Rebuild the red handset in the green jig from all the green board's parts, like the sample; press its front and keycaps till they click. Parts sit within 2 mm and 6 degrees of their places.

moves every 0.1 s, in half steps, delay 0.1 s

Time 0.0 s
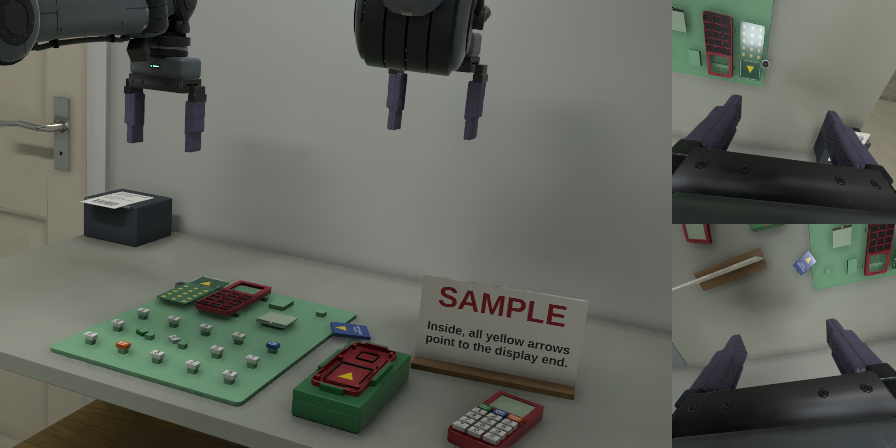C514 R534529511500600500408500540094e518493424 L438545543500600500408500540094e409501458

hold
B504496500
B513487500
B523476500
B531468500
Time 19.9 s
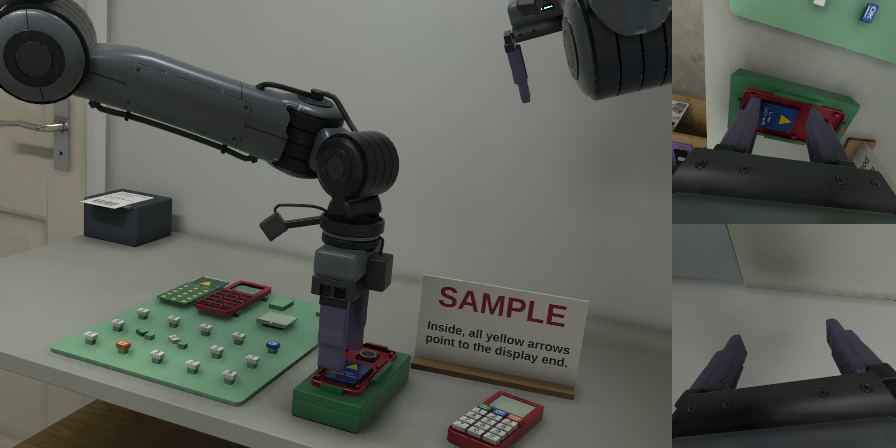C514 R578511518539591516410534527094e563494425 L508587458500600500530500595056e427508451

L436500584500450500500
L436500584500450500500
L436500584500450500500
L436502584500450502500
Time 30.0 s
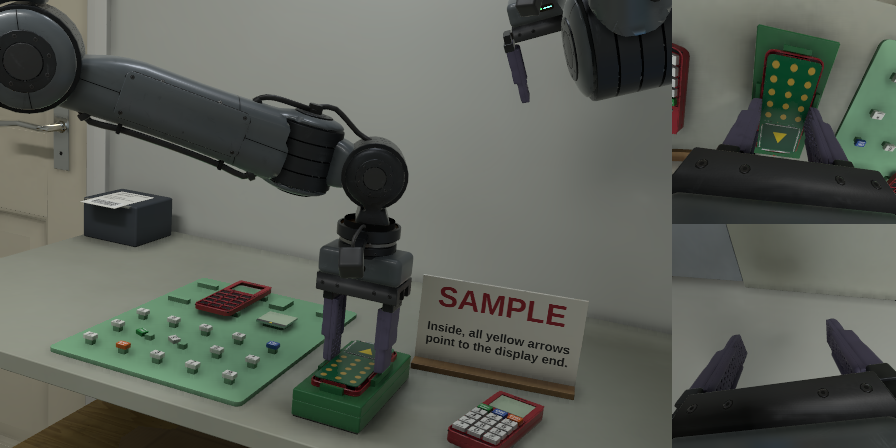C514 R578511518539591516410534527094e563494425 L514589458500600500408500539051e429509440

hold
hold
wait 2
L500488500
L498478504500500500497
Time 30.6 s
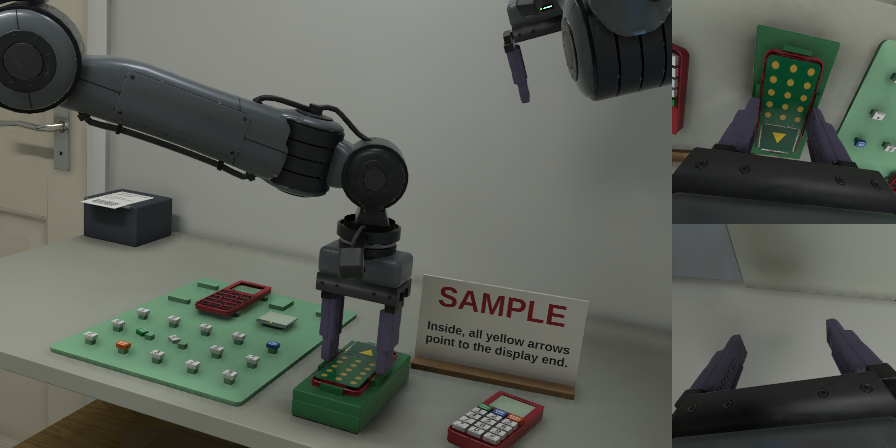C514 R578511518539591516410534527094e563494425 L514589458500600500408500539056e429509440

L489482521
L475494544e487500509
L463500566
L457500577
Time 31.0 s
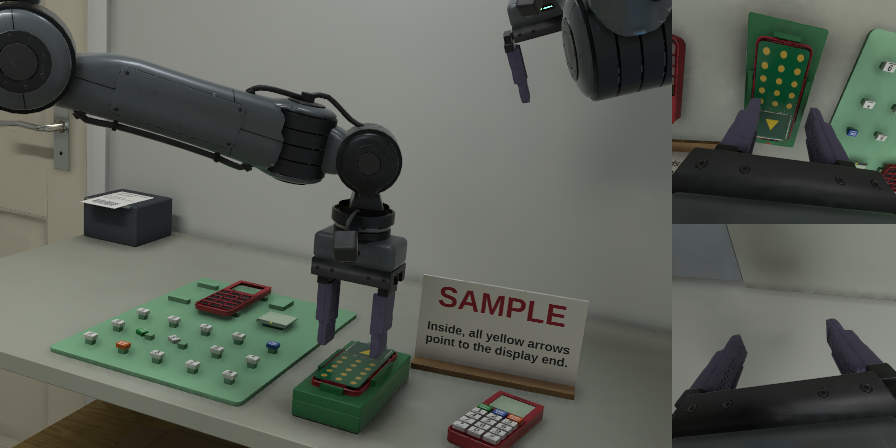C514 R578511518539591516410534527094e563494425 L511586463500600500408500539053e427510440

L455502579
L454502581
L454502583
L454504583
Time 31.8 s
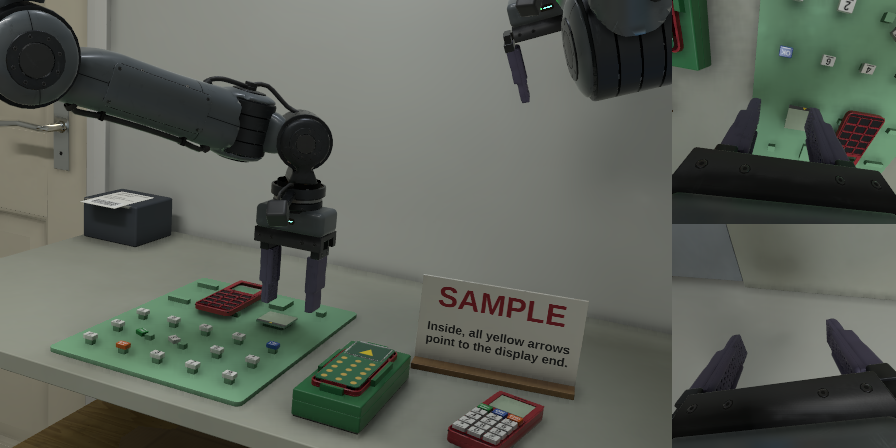C514 R578511518539591516410534527094e563494425 L491587499500600500408500539053e424509446

L486516523500500500500
L495520508
L500514500
hold
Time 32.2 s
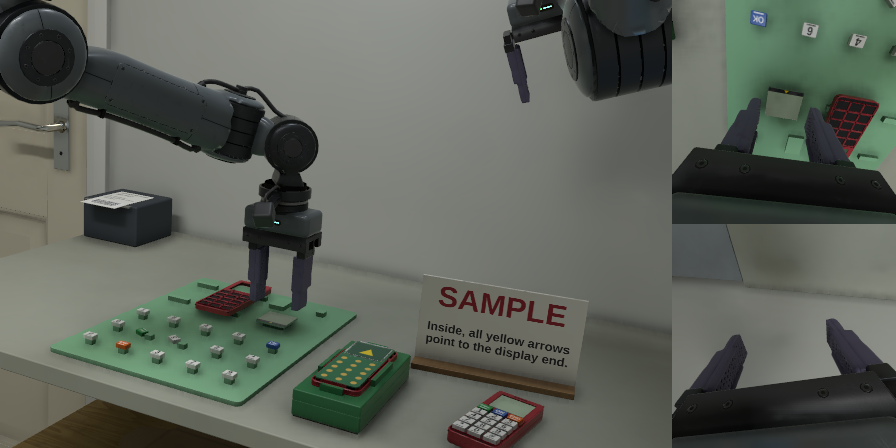C514 R578511518539591516410534527094e563494425 L487590505500600500408500539053e424508450

hold
hold
L500514500
L500526500
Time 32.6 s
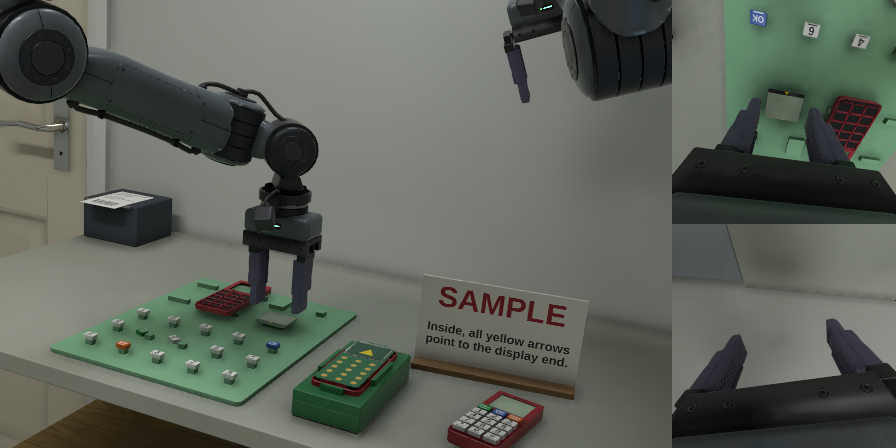C514 R578511518539591516410534527094e563494425 L488591505500600500408500539053e424508451

L500522500
L500514498
L500508500
hold
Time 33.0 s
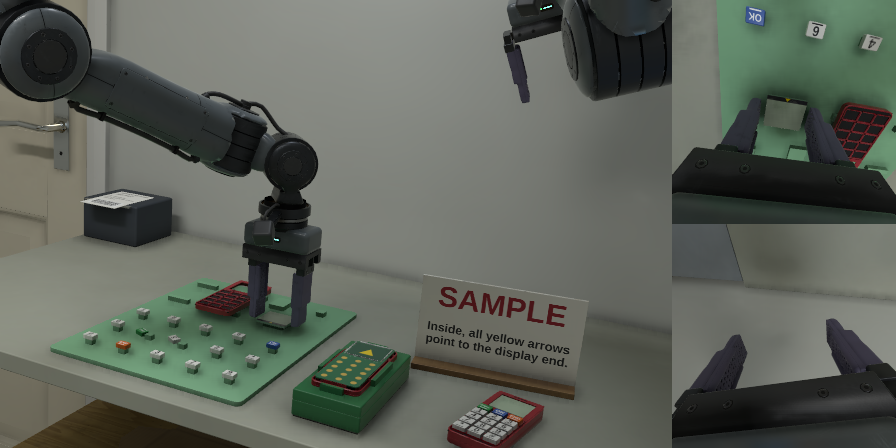C514 R578511518539591516410534527094e563494425 L488596505500600500408500539053e424508453

hold
L500500500500500500484
hold
hold
L500498500
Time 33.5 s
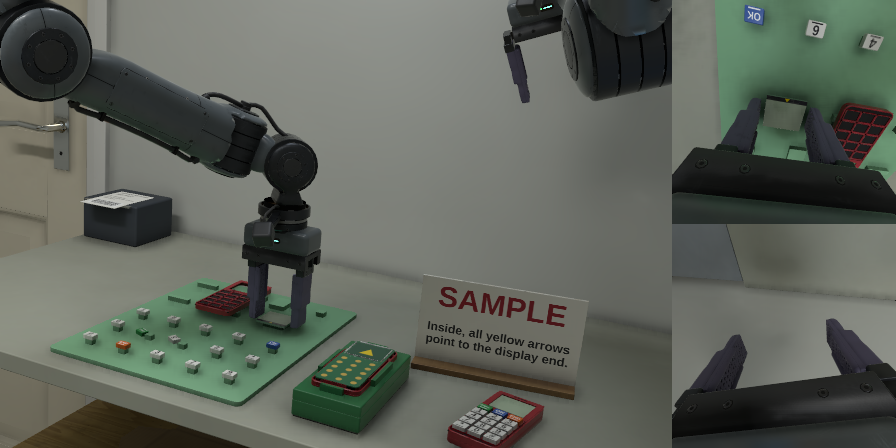C514 R578511518539591516410534527094e563494425 L488596505500600500408500539046e424508453

hold
hold
L500500500500500500493
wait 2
L500488500
L502474496
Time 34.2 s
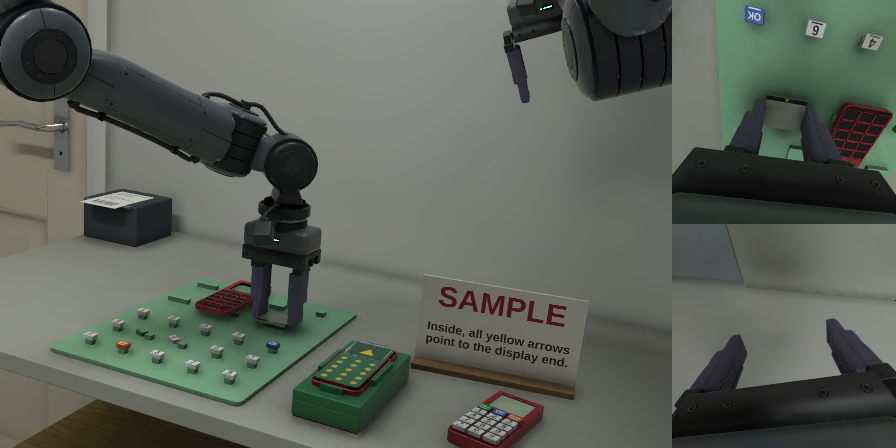C514 R578511518539591516410534527094e563494425 L488596505500600500408500539043e424508453

L515470479
L533472456
L553474435
L561476424
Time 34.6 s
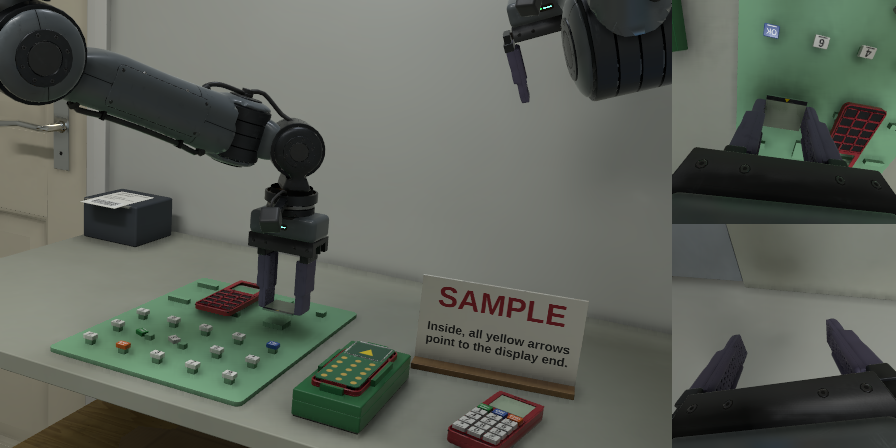C514 R578511518539591516410534527094e563494425 L491590500500600500408500539043e424509448

L564478418
L566482416
L568486416
L566488420
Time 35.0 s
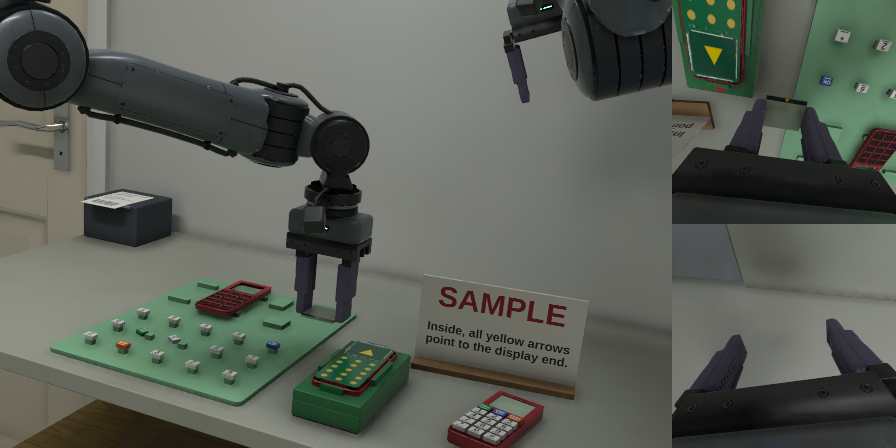C514 R578511518539591516410534527094e563494425 L505585482500600500408500539043e428509443

L553494433
L537502452
L520514475
L507522492e507498513
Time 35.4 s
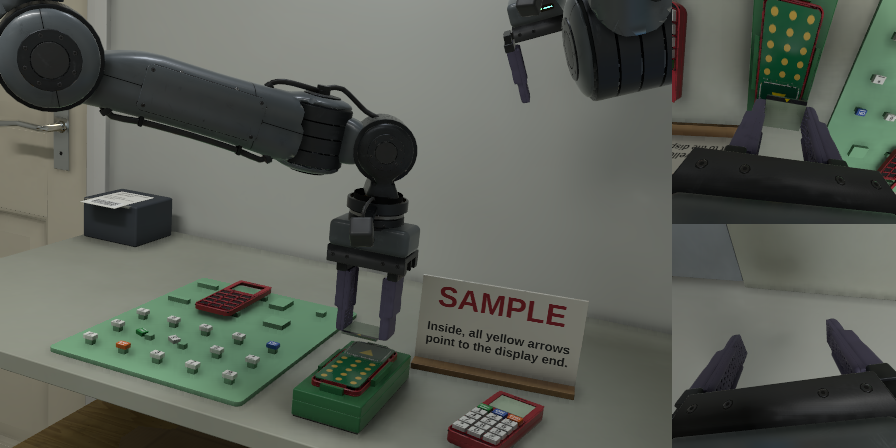C514 R578511518539591516410534527094e563494425 L517584468500600500408500539043e433509441

L498516500
hold
hold
hold
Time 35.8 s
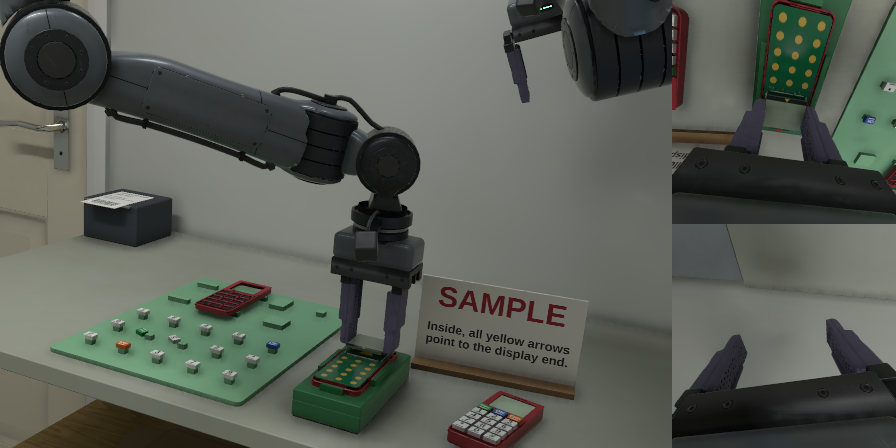C514 R578511518539591516410534527094e563494425 L517587467500600500408500539043e434509443

L500504500
L500508500498502500500
L502508500
L502506500500500500510
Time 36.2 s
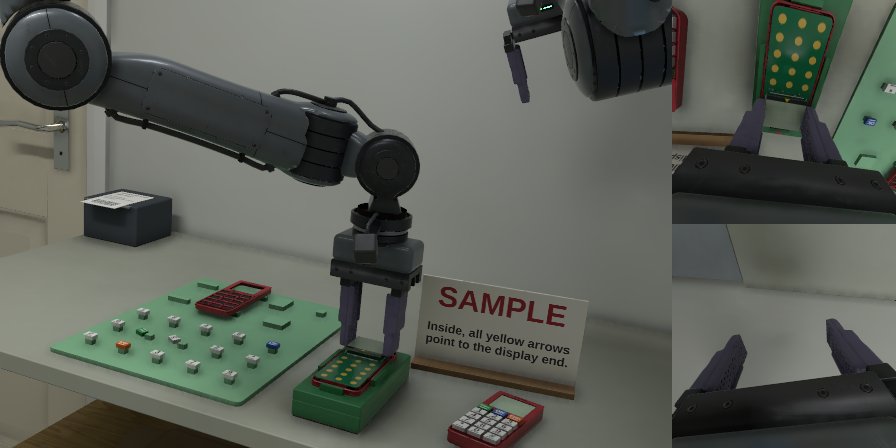C514 R578511518539591516410534527094e563494425 L517588467500600499408500540043e435509443

L500504500500500500505
hold
hold
hold
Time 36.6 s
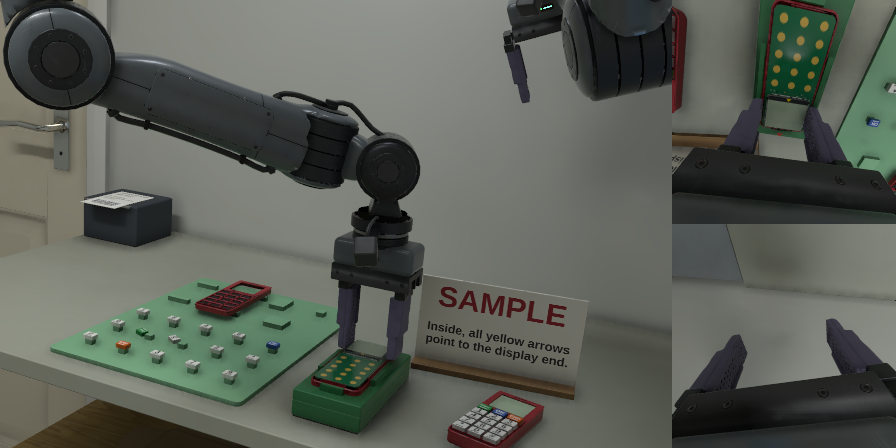C514 R578511518539591516410534527094e563494425 L518588467500600499408501540053e435509443

hold
hold
hold
L500488500
L496478504500500500519
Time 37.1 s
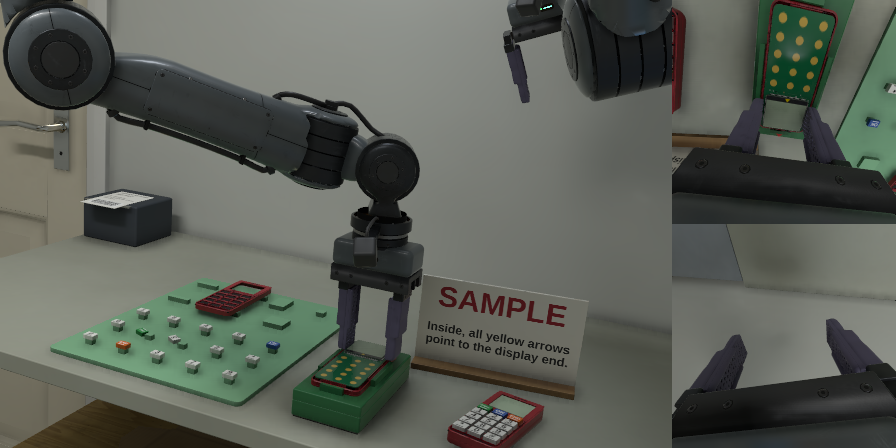C514 R578511518539591516410534527094e563494425 L517589467500600499408500540048e435509443

L481482521
L463492544
L447498565
L437500576
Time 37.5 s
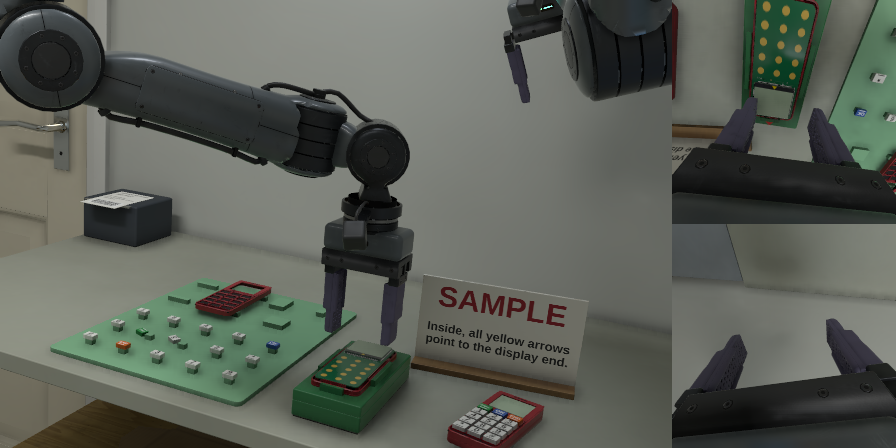C514 R578511518539591516410534527094e563494425 L513585472500600499408500540067e432509442

L430502579
L430500581
L432500582502500500500
L432502582
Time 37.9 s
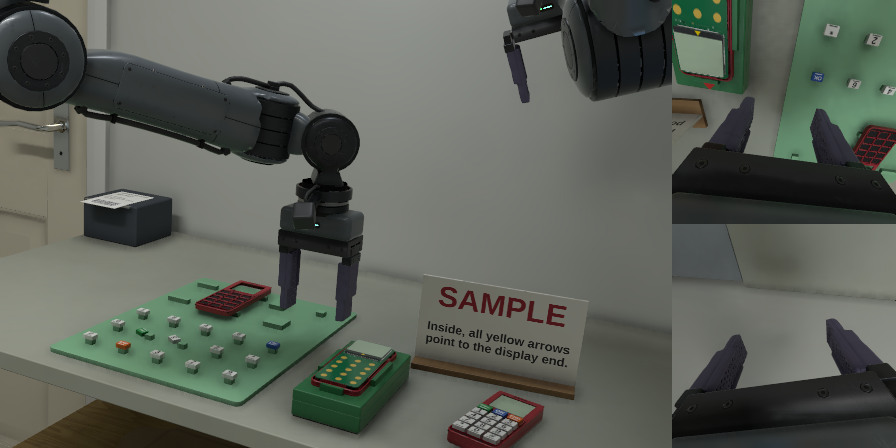C514 R578511518539591516410534527094e563494425 L499585489500600499408501540067e426509443

L430504581
L430504581e488494533
L430504581
L434504580
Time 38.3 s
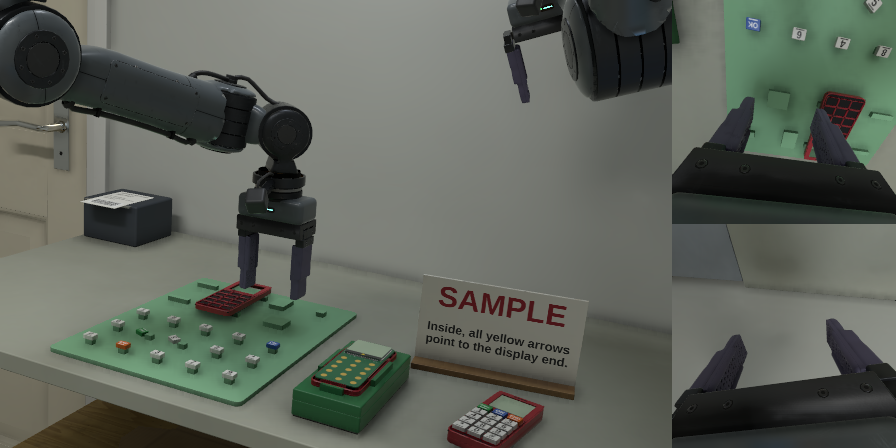C514 R578511518539591516410534527094e563494425 L483586507500600500408501540067e423509448

L448504563
L461506545
L478514525
L493520508
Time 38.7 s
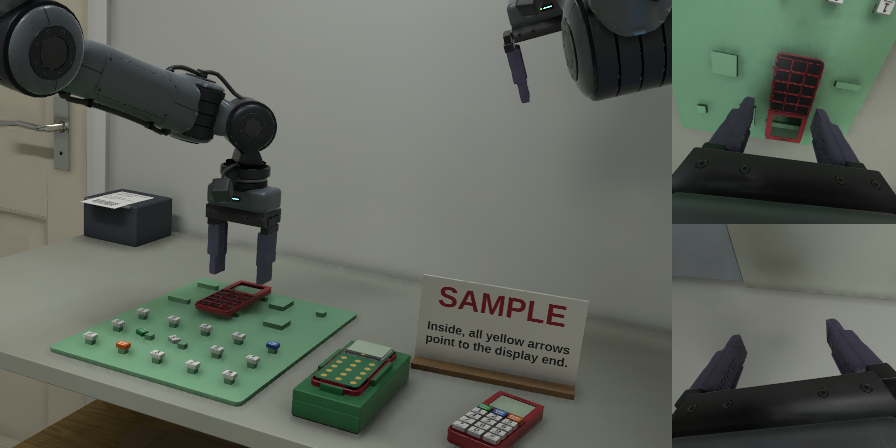C514 R578511518539591516410534527094e563494425 L471587521500600500408500540067e421507456

L500514500
hold
hold
hold
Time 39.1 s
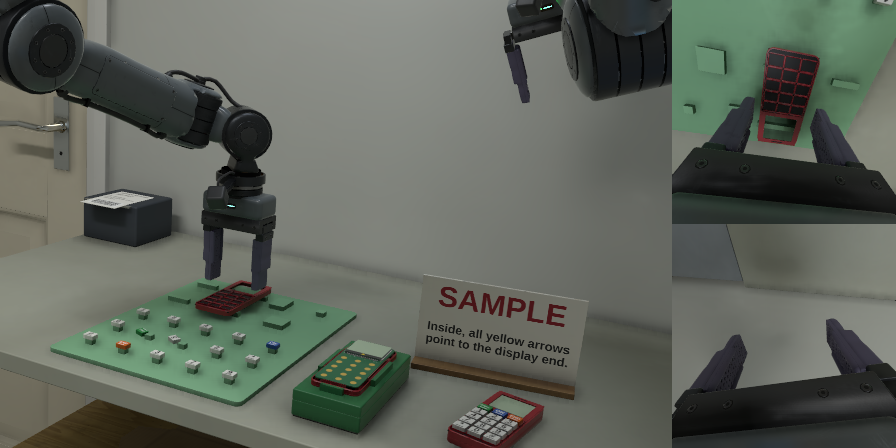C514 R578511518539591516410534527094e563494425 L471590523500600500408500540067e421506457

L500518500
L500532500502498500500
L500526500
L500514500500500500500
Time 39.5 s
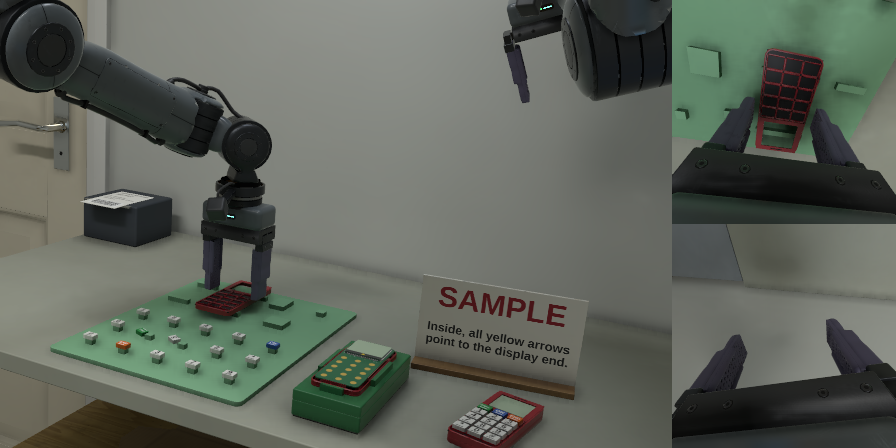C514 R578511518539591516410534527094e563494425 L470594522500600500408500539067e420506459

L500506500
hold
hold
L500500500500500500482
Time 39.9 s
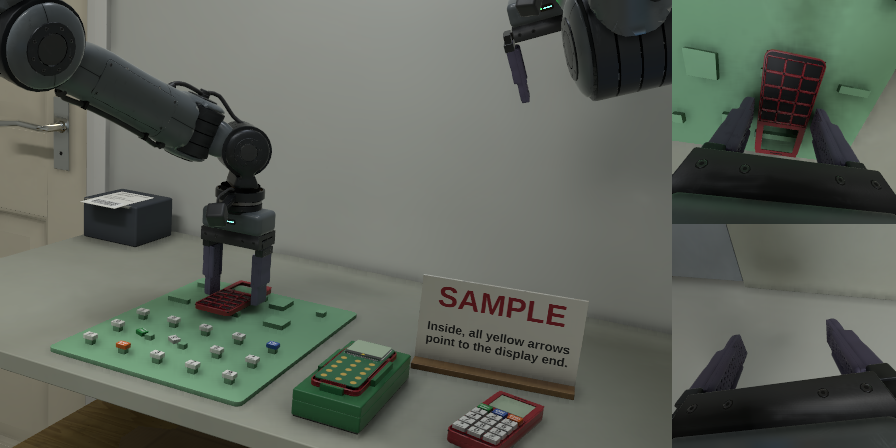C514 R578511518539591516410534527094e563494425 L471595522500600500408500540067e420506459

hold
hold
hold
hold
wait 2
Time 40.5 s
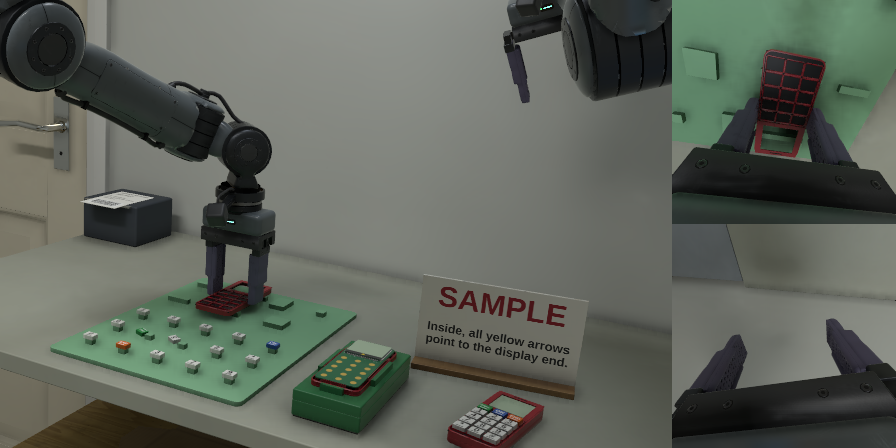C514 R578511518539591516410534527094e563494425 L471595522500600500408500540057e420506459

hold
L500500500500500500490
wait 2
L500486500
L502474496
L515474479
L529480458
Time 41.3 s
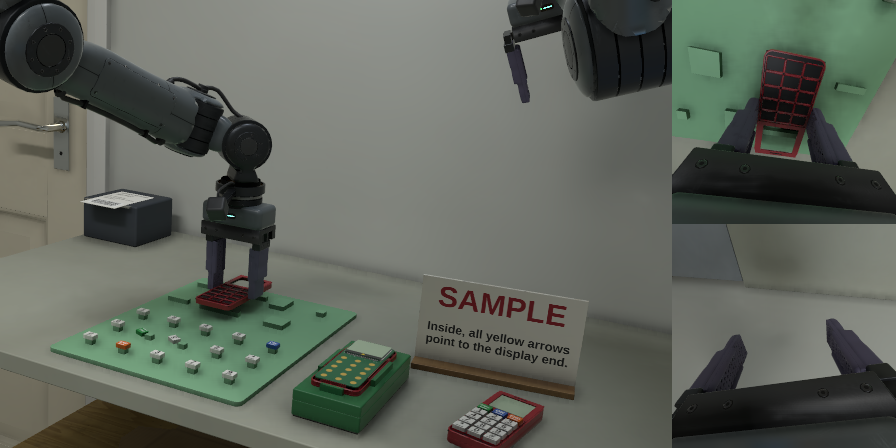C514 R578511518539591516410534527094e563494425 L471592522500600500408500540057e420506458

L542482437
L551482425
L555484422
L556486420
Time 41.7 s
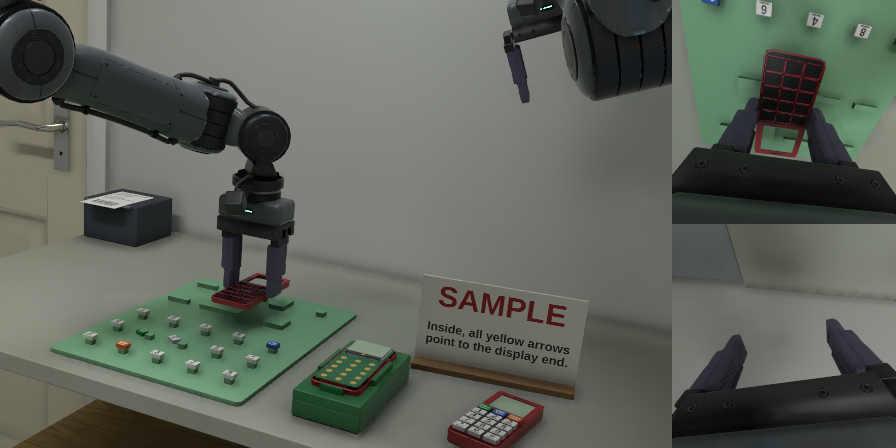C514 R578511518539591516410534527094e563494425 L479588509500600500408500540057e421508449

L554486419
L554488419
L556490420
L556492420
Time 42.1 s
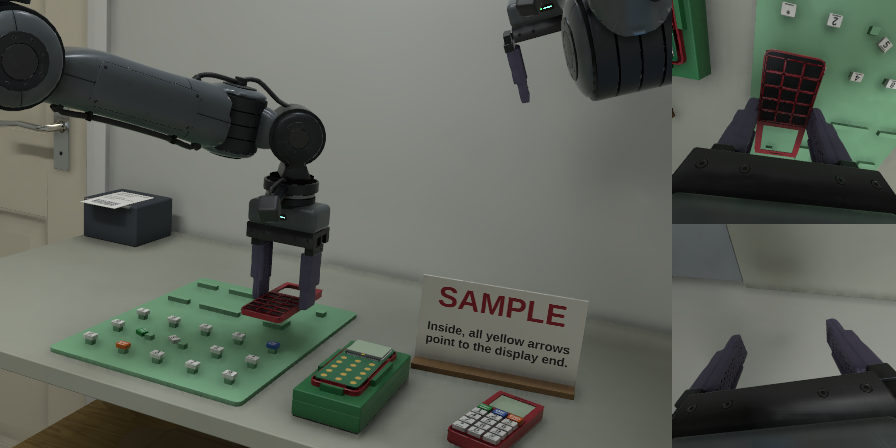C514 R578511518539591516410534527094e563494425 L491585492500600500408500540057e421510441

L556492420
L554494419
L556496420
L553496421
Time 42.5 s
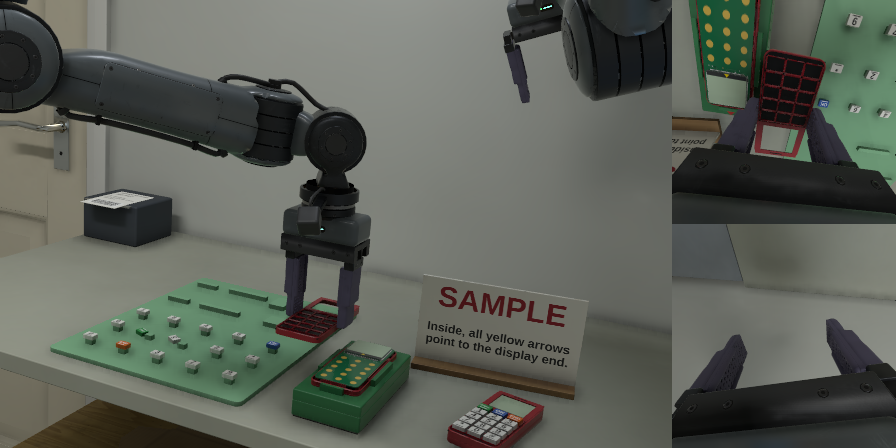C514 R578511518539591516410534527094e563494425 L503583473500600500408500540057e423510439

L544498437
L531504454
L516514477
L505522492
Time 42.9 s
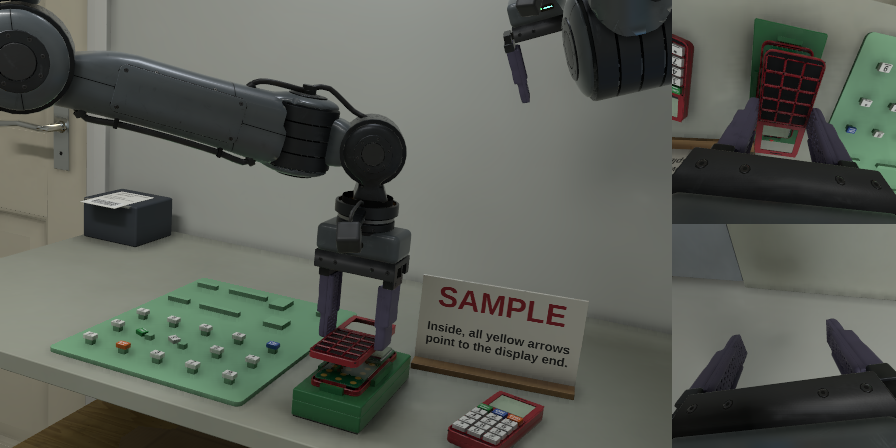C514 R578511518539591516410534527094e563494425 L513583459500600500408500540057e428510438

L500516500
hold
hold
hold
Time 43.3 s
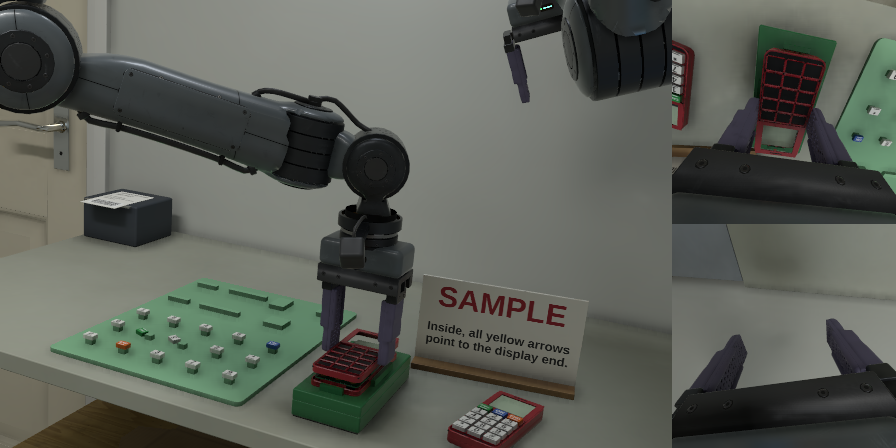C514 R578511518539591516410534527094e563494425 L514586458500600500408500540057e429510439

L500506500
L500512500
L500510500
L500508500
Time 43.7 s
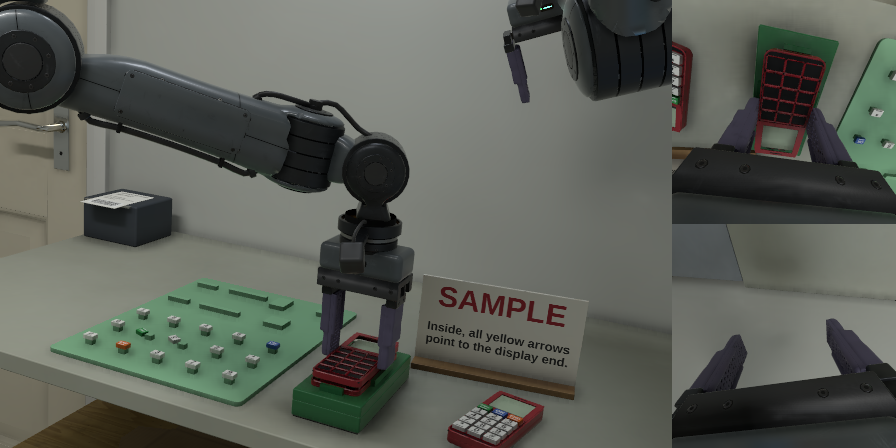C514 R578511518539591516410534527094e563494425 L514588458500600500408500540057e429510439

L500510500e501498512
L500514500e501498512
L498518500
L498524500
